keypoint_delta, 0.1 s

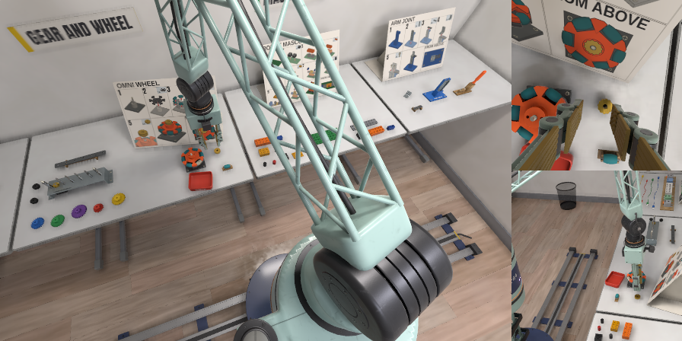R -196 831 625, -3 100 8, 96 0 29, 45. Camera 919, 0 87 50, 100 0 0

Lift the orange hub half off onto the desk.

R492494491497499506497500506
